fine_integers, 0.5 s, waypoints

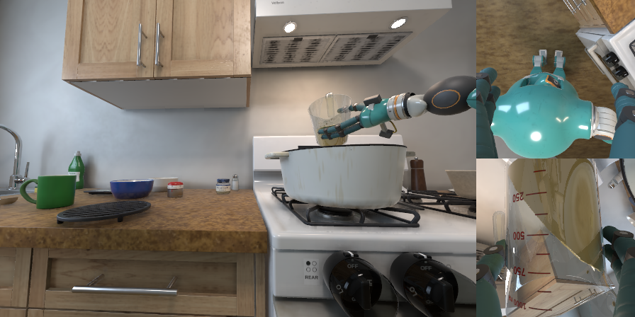R 330 -639 269, 95 -30 7, 25 65 -72, 107, tips 0 -62 149, 12 61 149, -12 63 148. L 300 -49 402, 0 0 -100, 0 -100 0, 126, tips 0 75 145, 12 -74 147, -12 -74 147. Camera 165 -60 111, 74 -67 7, -67 -74 0
32991,-63880,26907,-3904,15209,-8833,10704,0,-6177,14856,1151,6139,14942,-1151,6334,14799,30031,-4929,40245,31415,6,-6,12610,0,7515,14544,1152,-7409,14653,-1151,-7409,14653

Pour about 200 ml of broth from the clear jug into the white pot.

32899,-63520,26331,-4686,14244,-9947,9254,0,-3391,15027,1151,3930,15230,-1151,4406,15138,30019,-4881,40252,31411,-2,-3,12610,0,7515,14544,1151,-7409,14653,-1152,-7409,14653
